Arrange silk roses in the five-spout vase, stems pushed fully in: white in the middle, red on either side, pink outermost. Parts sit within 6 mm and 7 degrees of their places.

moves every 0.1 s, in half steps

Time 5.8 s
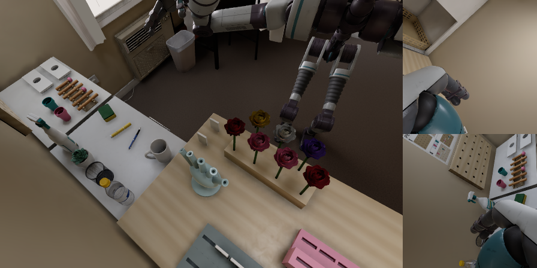C557 R460597419481515403411539523119t521486652i530630654m506630655e484671533 L621598310407516467465491593119t521513652i530370654m506370654e737672337

hold
R508500492502494506500t500503501i500497501m500496500 L496512500502508499500
R518502482507486517500t500507501i500493501m500493500 L490528502506520500500
R535506464511478526500t500510501i500490501m500490500 L484546502508530499500
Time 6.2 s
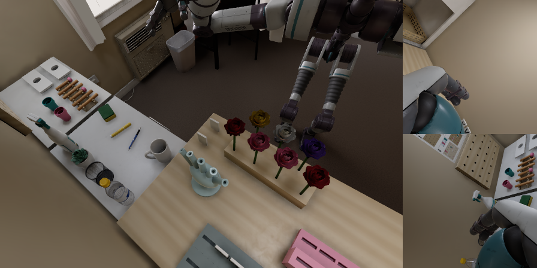C557 R462598417486517402407531519112t521492653i530624655m506625654e484671532 L619602311404517476474489596119t521514652i530370654m506370654e739674339

R554510447513472531500t500511500i500490500m500489500 L480558504510538498500
R564514436512470534500t500510500i500490500m500489500 L478564505513542499500
R567518433513468536500t500510500i500490500m500489500 L478564505513544499500
R569518432513468536500t500506500i500491500m500495500 L476564504513544499500
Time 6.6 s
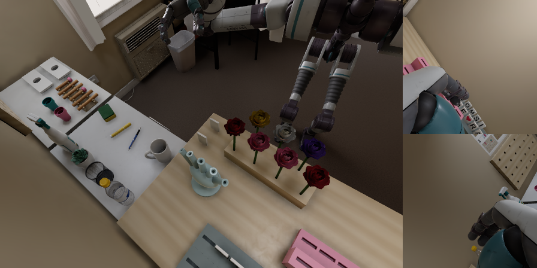C557 R476601404502525403400506500086t522505653i530610655m506611654e484671533 L614615313402519506502481598119t521514652i530370654m506370654e745683346

R567518431515468535500t500506500i500497500m500495500 L474566504513544499500e514534524
R567518431515468535500t500501500i500501500m500499500 L474566504513542499500
R565516432515468535500t500509500i500496500m500496500 L476564504511542500500
R565516434515468535500t500501500i500499500m500498500 L474564504511544500500
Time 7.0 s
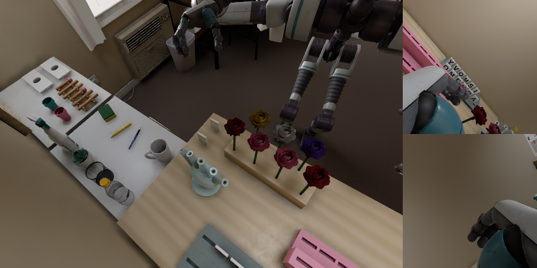C557 R491605390515538409404482477076t522511653i530607655m506608654e483661535 L609628316409517537531473591119t521514652i530370654m506370654e746690349

R564516434515468535500t500503500 L474566504513544499500
R562514435515468535500t500498500i500500499m500499500 L476558504512538497500
R560512436515468535500i500499500 L480546504508528499500
R559512439515468535500i500499500e512350504 L489526505504518500500
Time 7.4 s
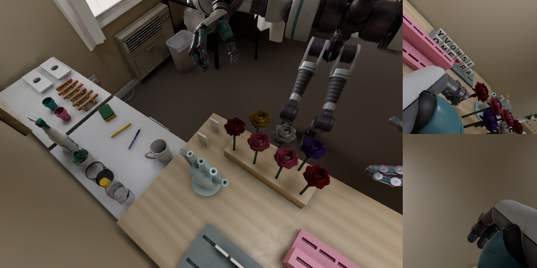C557 R504609377523553418419464454076t522510653i530606655m506607655e483635538 L604638318420515559552466579119t521514652i530370654m506370654e739697349

R560514440515468535500 L496512502
R557512439515468535500
R557514439515468535500
R557514439517468534500
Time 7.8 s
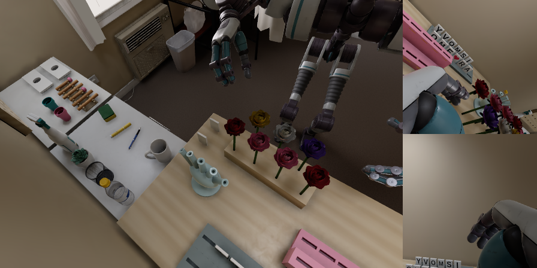C557 R516613365524568431443452433076t522510653i530606655m506606655e487604533 L604639318422514560553466577119t521514652i530370654m506370654e738698349

R555512440517470534500
R554510443515470535500
R555512445515468535500
R553514445515468535500e563378422
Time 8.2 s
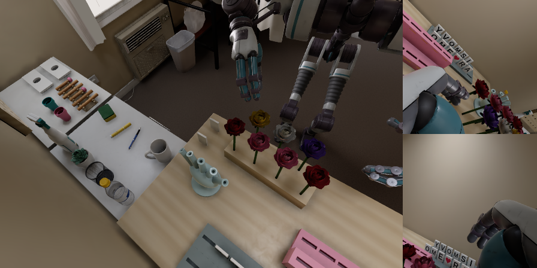C557 R527617354519581444472450418076t522510653i530606655m506606655e497577519 L604639318421514560553466578119t521514652i530370654m506370654e738698349

R553514445515470535500e557400418
R551516446517470534500e536436415 L500500500
R547514448517470536500e515468416
R546516450515470537500 L498500501
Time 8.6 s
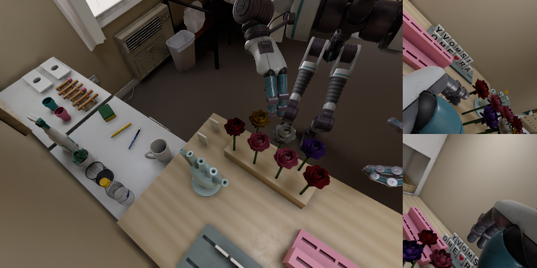C557 R537620344507590458503457410076t522510653i530606655m506606655e505562502 L604639318421514560553466578119t521514652i530370654m506370654e738698349

R546518455515470535500
R545518457516470532500
R540518461516472532500
R534522466513472531500
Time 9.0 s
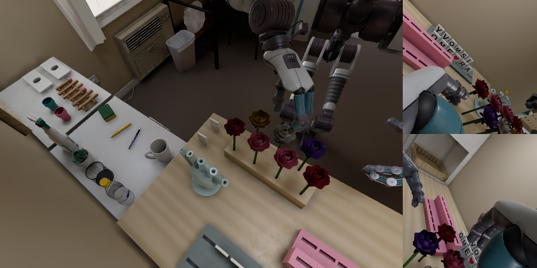C557 R545624336492594468531472409076t522510653i530606655m506606655e504563485 L604639318421514560553466578119t521514652i530370654m506370654e738698349

R529524475512474528500e496512439
R520520485508482518500e493514457
R508510492504492509500e494510481
hold
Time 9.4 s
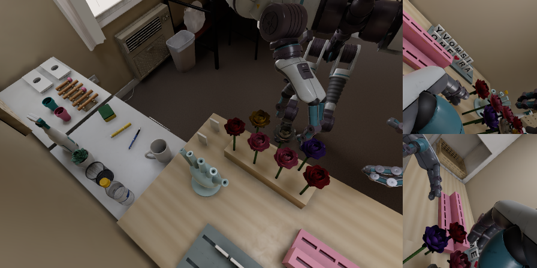C557 R548628333484595472543481412076t522510653i530606655m506606655e503565476 L604639318421514560553466578119t521514652i530370654m506370654e738698349

hold
R501502502
R500516511t500501500e486514508
R500532522501502497500t500504500i500498500m500498500e475528513
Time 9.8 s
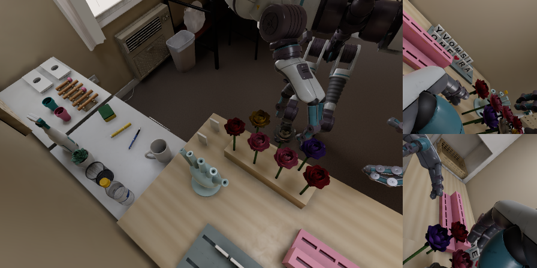C557 R548630334484595472543481412076t522510653i530606655m506606655e502566476 L605639318421514560553466578119t521514652i530370654m506370654e738698349

R498542527t500501500i500499500m500499500e478526514
R499544524t500501500
R502550514t500505500i500497500m500498500
R504554505t500501500i500499500m500499500
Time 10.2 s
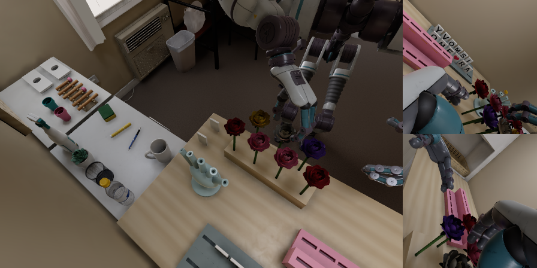C557 R548640339485595472542480412070t522514653i530604655m506605655e499569479 L604639318421514560553466578119t521514652i530370654m506370654e738698349

R502550499t500504500i500497500m500498500
R499542498t500501500
R498524501t500504500i500495500m500495500
Rt500504500i500495500m500495500
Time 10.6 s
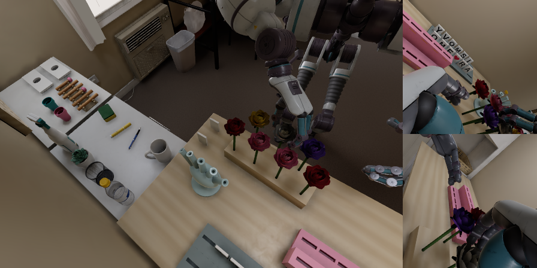C557 R548647338485595472542481412064t522516653i530600655m506601655e499570477 L604639318421514560553466578119t521514652i530370654m506370654e738698349

R501500502i500495500m500495500
Rt500499500i500500499m500495500
Ri500501500m500495500
Rt500502500i500499500m500500499
Rt500507499i500496500m500500499
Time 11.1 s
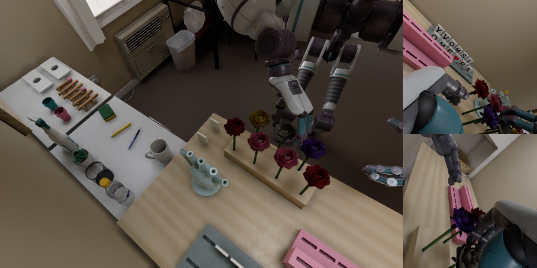C557 R548647338485595472542481412062t522515653i530599655m506597655e499570477 L604639318421514560553466578119t521514652i530370654m506370654e738698349

Rt500511499i500493499m500499499
Rm500497500
R500496500i500493500m500496500
R500474500t500509500
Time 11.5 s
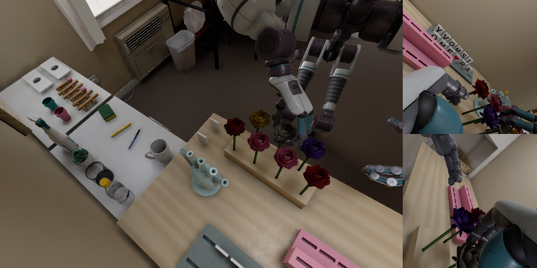C557 R548647339485595472542481412059t522518653i530598654m506598654e499570477 L604639318421514560553466578119t521514652i530370654m506370654e738698349

R500446500
R500428500
R501424502
R501430502
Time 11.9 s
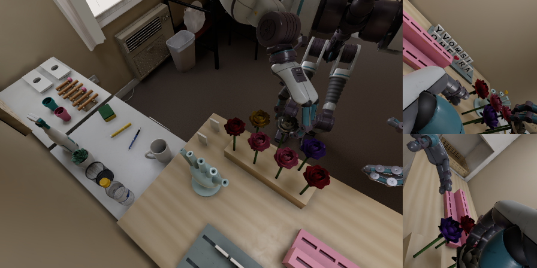C557 R548634339485595472542480412059t521518654i530598655m506597655e499569480 L604639318421514560553466578119t521514652i530370654m506370654e738699349

R498438501
R499464498
R499486498
hold
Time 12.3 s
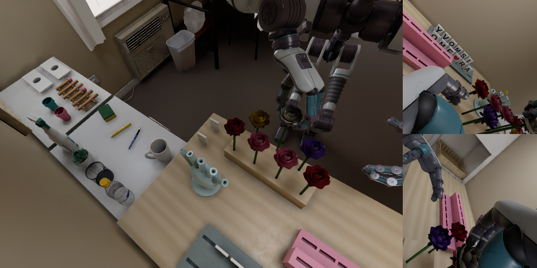C557 R548625339485595472542481412059t521518654i530598655m506597655e499568481 L604639318421514560553466578119t521514652i530370654m506370654e738699349

Rt501510499
R500496500
R499470503500502500500
R498438505
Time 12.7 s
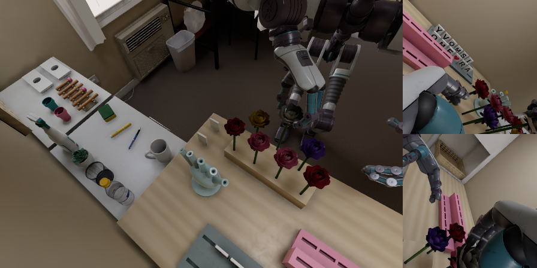C557 R548622339485595472542481411059t521518654i530598655m506598655e500568481 L604639318421514560553466578119t521514652i530370654m506370654e738699349

R492404508499502498500
R487384510499504498500
R474374511499508498500
R463378509499510498500
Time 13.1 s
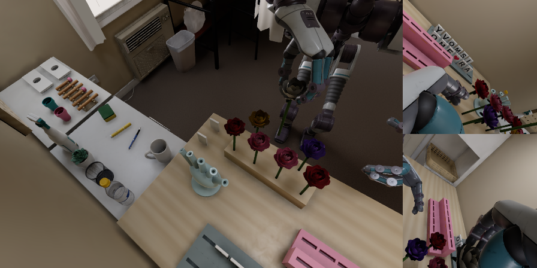C557 R544598341485595472538479410059t521518654i530598655m506598655e502565484 L604639318421514560553466578119t521514652i530370654m506370654e738699349

R444390506499514498500
R422412500499516498500
R400440490499518498500
R383470480499516498500
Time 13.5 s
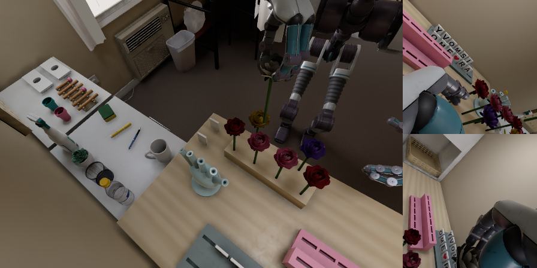C557 R527581340484595473527478406059t521518654i530598655m506598655e503563486 L605639318421514560553466578119t521514652i530370654m506370654e738699349

R376500467500514500500
R375520461501512502500
R381534454499510503500
R389542451500508504500t502509499
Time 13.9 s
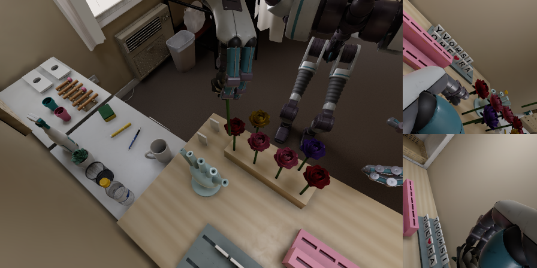C557 R502585332482595475520478404059t521518653i530598655m506598655e500568480 L604639318421514560553466578119t521514652i530370654m506370654e738698349

R399548451
R413548454500504504500
R436544462500504504500
R461534473500504504500
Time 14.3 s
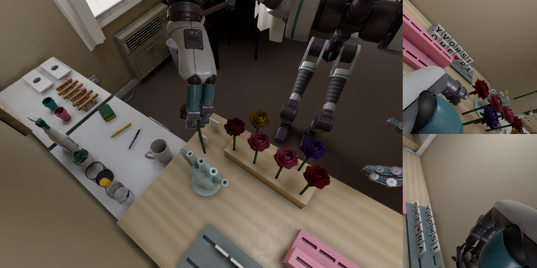C557 R485595323480595476518480404059t522518653i530598655m506597655e497573471 L604639318421514560553466578119t521514652i530370654m506370654e738698349

R484518487
hold
R500498500
R500500500
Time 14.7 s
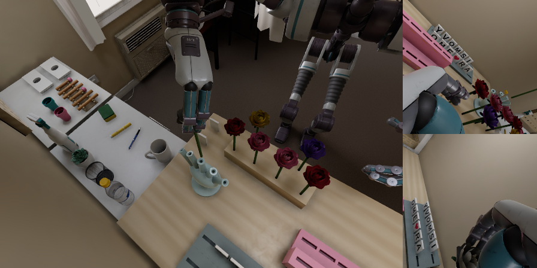C557 R484596322478595476518480404059t522518653i530598655m506597655e497574470 L604639318421514560553466578119t521514652i530370654m506370654e738698349

R499502498
R495508493
R494512490
R494516492
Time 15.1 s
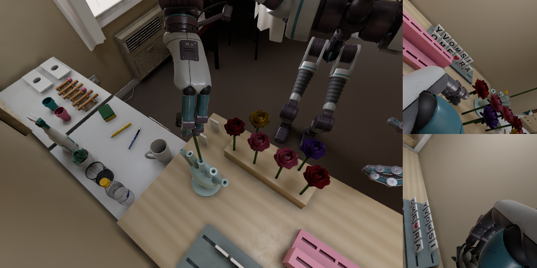C557 R483598321478595476518480404059t522518653i530598655m506597655e496575469 L604639318421514560553466578119t521514652i530370654m506370654e738698349

R498518496
R500520500
R501520502
R498518501
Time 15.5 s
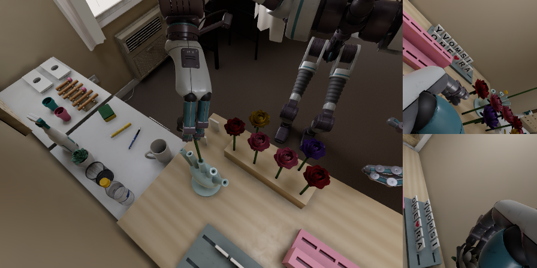C557 R483602321478595476518480404059t522518653i530598655m506597655e496576469 L604639318421514560553466578119t521514652i530370654m506370654e738698349

R500518500
R500512500
hold
hold
hold
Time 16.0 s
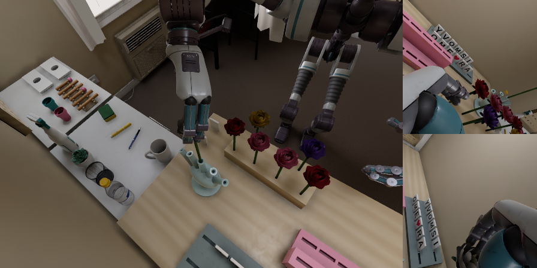C557 R483604321478595476518480404059t522518653i530598655m506597655e495577470 L604639318421514560553466578119t521514652i530370654m506370654e738698349

R502514499
R504530498
R502540499501500502500
R500538500
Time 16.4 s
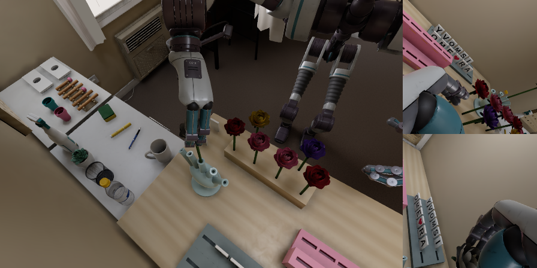C557 R483609320478595476518480404059t522518653i530598655m506597655e494578470 L604639318421514560553466578119t521514652i530370654m506370654e738698349

R501530502t500509499
R501522502
R500512500
hold
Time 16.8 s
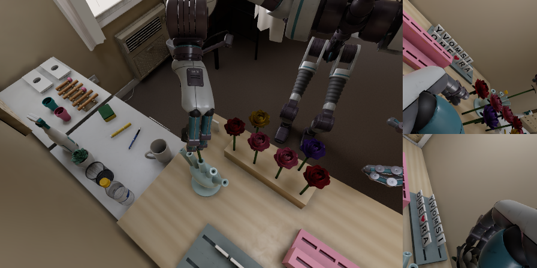C557 R484613321478594476518480404059t522518653i530598655m506597655e493579471 L604639318421514560553466578119t521514652i530370654m506370654e738698349

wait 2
Rt500505500i500497500m500498500
Rt501500500i500499500m500499500
Rt500499500i500501500m500501500
hold
Rt500499500i500501500m500502500
Ri500501500
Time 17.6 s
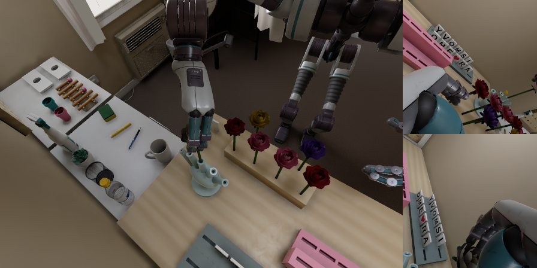C557 R483614320478595476518480404062t522516653i530599655m506599655e493579471 L604639318421514560553466578119t521514652i530370654m506370654e738699349

Rt500495500i500505500m500506500
Rt500493500i500507500m500507500
hold
Rt500497500
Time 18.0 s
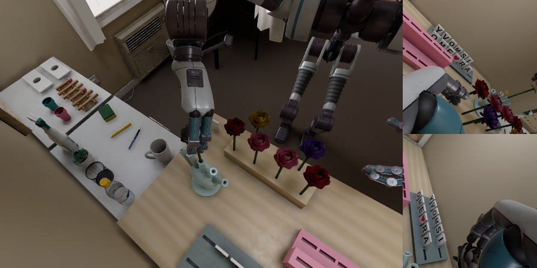C557 R483614320478595476518480404075t521510653i530606655m506606655e493579471 L604639318421514560553466578119t521514652i530370654m506370654e738698349

hold
hold
R500486500
R500464500
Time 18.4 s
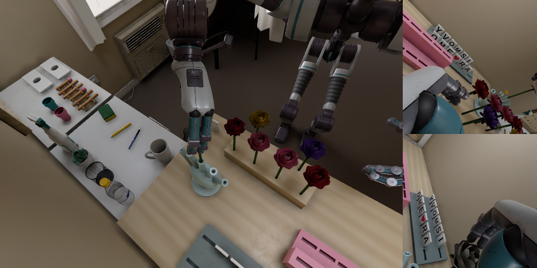C557 R483613320478595476518480404076t521509653i530606655m506606655e493579471 L604639318421514560553466578119t521514652i530370654m506370654e738699349

R510458504500502500500
R530476514499504498500
R555502529497508499500
R578526547498510501500
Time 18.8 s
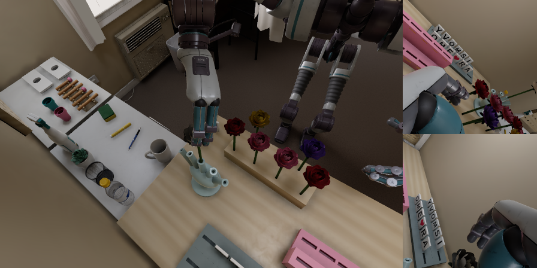C557 R489608323478595476515479403076t521509653i530606655m506606655e495575474 L604639318421514560553466578119t521514652i530370654m506370654e738699349

R590542564498512501500
R586558577500514500500
R570570579502514499500
R550578572504512500500e513482553
